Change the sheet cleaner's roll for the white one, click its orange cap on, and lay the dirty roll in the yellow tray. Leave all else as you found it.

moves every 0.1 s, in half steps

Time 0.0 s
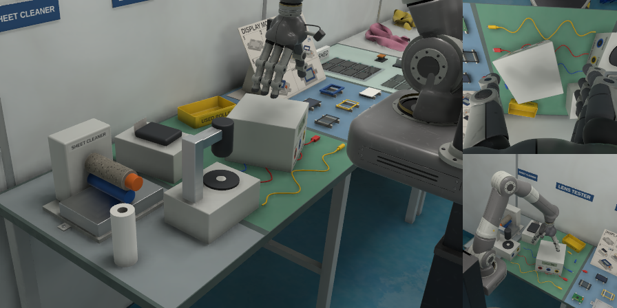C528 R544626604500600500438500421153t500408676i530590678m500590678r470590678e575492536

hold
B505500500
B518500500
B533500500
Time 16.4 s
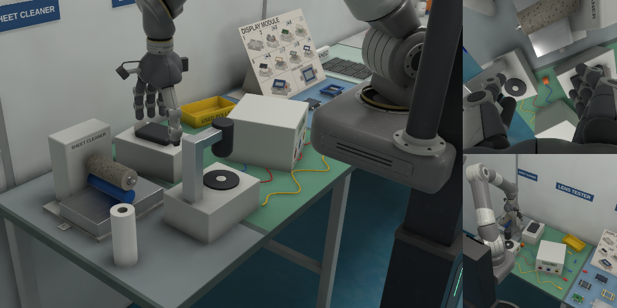C528 R467634545500600500449500586134t500420676i530576678m500577678r470576678e531503501

R468486484500444500500t500502500i500495500m500496500r500495500
R468494486500444500500t500508500i500495500m500496500r500495500
R467500490500446500500t500503500i500496500m500496500r500495500
R467502494500446500500t500509500i500495500m500496500r500495500
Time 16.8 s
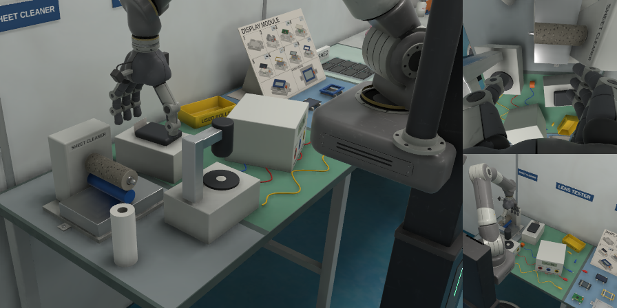C528 R460633542500600500418500557124t500426676i530570678m500572678r470570678e530503504

R467504494500446500500t500501499i500496500m500496500r500495500
R467504492500446500500t500508499i500495500m500496500r500495500
R467504492498444500500t500501500i500496500m500495500r500495500
R467504492498444500500t500508500i500495500m500495500r500495500e484512514
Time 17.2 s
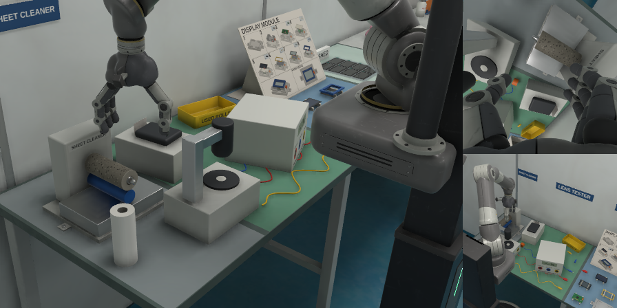C528 R452634540500600500401500516114t500431676i530565678m500567678r470564678e526506509

R469504492500446500500t500502500i500495500m500495500r500496500
R469504490500446500500t500509500i500495500m500495500r500495500
R469504492500446502500t500502500i500495500m500495500r500496500
R469506494500444502500t500508500i500494500m500495500r500495500
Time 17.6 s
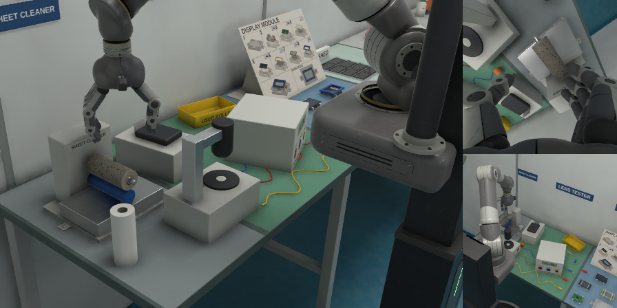C528 R445635539500600500404500474102t500436676i530559678m500562678r470559678e523509512

R469506492500444500500t500502500m500495500r500496500
R470510490500446500500t500508500i500495500m500495500r500495500
R472514489500446500500t500502500i500496500m500495500r500495500
R476520489500448500500t500508500i500495500m500495500r500495500
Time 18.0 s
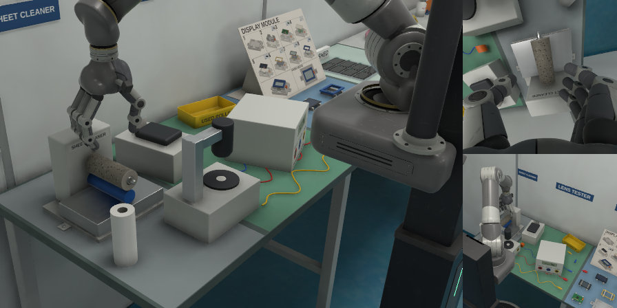C528 R439637536501600500423501436092t500441676i530554678m500556678r470554678e519513516

R478530487500450500500t500502500i500496500m500495500r500495500
R483538490500462502500t500509500i500495500m500495500r500495500
R493542495t500503500i500496500m500495500r500495500e482522500
R498532500t500504500m500495500r500497500e488516498
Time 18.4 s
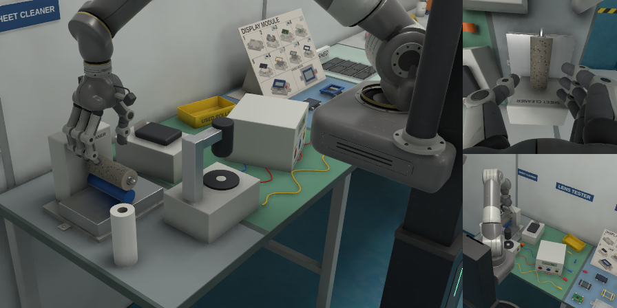C528 R436646534500600501439501420080t500447676i530549678m500550678r470548678e514518518

Rt500502500m500499500e494506499
R500502500498500500500t500512499i500494500m500495500r500494500
Rt500503500i500498500m500498500r500498500
Rt500511499i500494500m500492500r500494500
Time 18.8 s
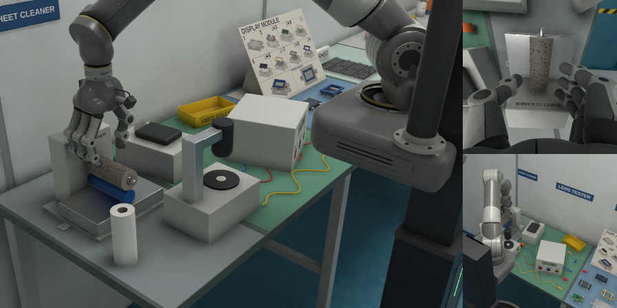C528 R436647534500600500440500420070t500453676i530545678m500547678r470545678e514519518

Rt500497500i500502500m500501500r500503500
Rr500503500
R502508502m500503500
R502524502502500502500
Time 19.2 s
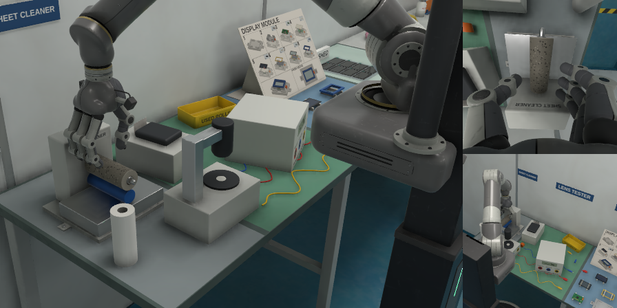C528 R436648535500600500439500420072t500452676i530546678m500547678r470547678e513519518

R502534502t500501500i500499500m500498500r500499500
R500534502t500501500
R500528502t500503500m500499500
R500524500t500512498i500494499m500494499r500494499
